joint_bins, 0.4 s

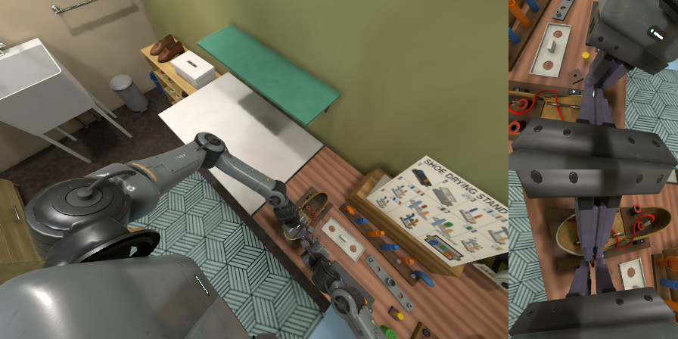R joints 39 48 -92 107 -13 -35 -164, 386 -109 100, 39 38 -84, 91 -4 41, 14. L joints 49 24 -96 89 -28 -13 -140, 385 -76 113, 7 -63 -77, -99 1 -10, 5. Torso joints 772. Base. Camera 201 43 922, 28 30 -91, 72 -69 0

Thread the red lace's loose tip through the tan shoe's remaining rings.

128 128 128 128 128 128 128 1 128 128 128 128 128 128 128 0 128 128 128 128
